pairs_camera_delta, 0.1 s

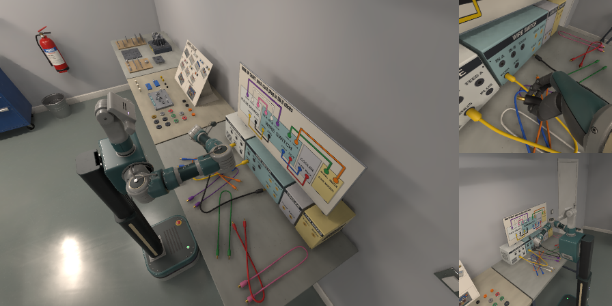R -49 6 1285, 25 29 93, 66 65 -38, 17, tips 14 29 124, 29 58 125, 7 63 125, -10 43 56, -22 42 50. Base. Camera 1979, 1 -65 -76

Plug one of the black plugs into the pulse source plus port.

position x=+27 y=-8 z=+41 rotation rx=+1.5 ry=+6.1 rz=+7.3 grip=-15 thumb thumb_x=+10 thumb_y=+41 thumb_z=-20 index index_x=-9 index_y=-22 index_z=-11 middle middle_x=-1 middle_y=-18 middle_z=-9 ring ring_x=+0 ring_y=+0 ring_z=+0 little little_x=+1 little_y=-1 little_z=+1 | base forward=+0 left=+0 turn_left=+0.0
